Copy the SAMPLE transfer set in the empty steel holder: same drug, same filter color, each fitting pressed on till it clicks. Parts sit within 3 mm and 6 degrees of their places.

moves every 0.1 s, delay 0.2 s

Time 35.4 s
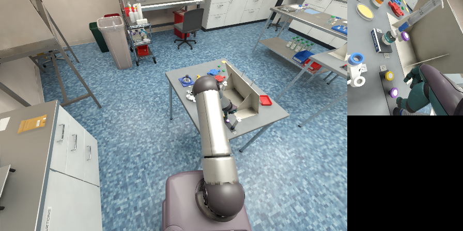C553 R603701399525595482557500582027t515518624i515576625m506544574r490540566l479539559e531586345

R508525494
R509529494501500499500
R509528494
R507523495
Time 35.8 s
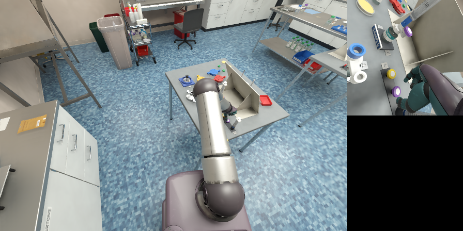C553 R605707398525595482557500582027t515518624i515576625m506544574r490540566l479539559e532590346

R505514496
R502507497
hold
hold
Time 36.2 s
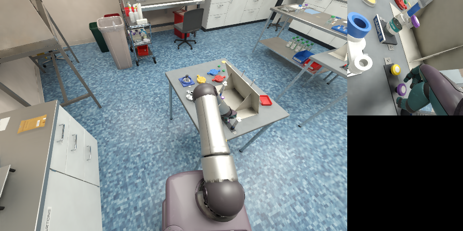C553 R607714397526595483557499582027t515518624i515576625m506544574r490540566l479539559e533597348

hold
Rt500505500i500495500
hold
Rt500505500i500495500
Rt500504500i500495500
